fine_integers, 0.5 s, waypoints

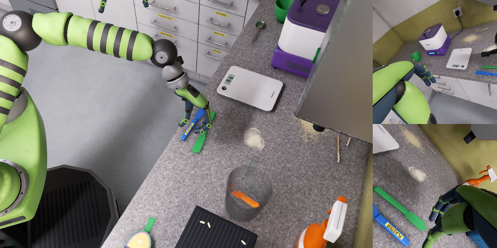R 661 -173 95, -20 -17 -97, 77 -63 -5, 38, tips 15 15 147, 23 67 143, 6 67 144. L 552 159 334, 0 0 -100, -100 0 0, 118, tips 15 27 141, 23 -110 144, 6 -110 144. Camera 468 -714 870, 19 57 -80, 95 -31 1
66092,-17278,9460,27524,13156,-3908,3781,1504,1452,14651,2319,6724,14347,595,6742,14405,55199,15949,33438,22184,-22214,7,11810,1512,2746,14094,2314,-11017,14383,611,-11026,14370

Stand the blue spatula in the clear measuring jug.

65369,-14728,2841,29621,11763,-357,3809,1512,1438,14652,2317,6730,14343,592,6747,14401,55219,15954,33419,22196,-22224,10,11810,1511,2745,14094,2316,-11017,14383,611,-11026,14370
